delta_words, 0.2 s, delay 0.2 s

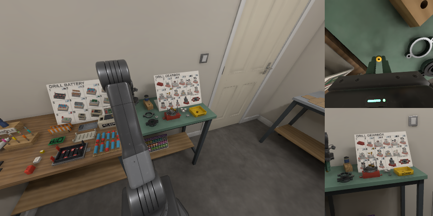R -240 536 694, 0 100 0, 96 0 -27, 16. Base. Camera 1427, 0 59 80, 100 0 0

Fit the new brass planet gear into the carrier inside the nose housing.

R right 89 up 61 near 13 cw 8 close 4
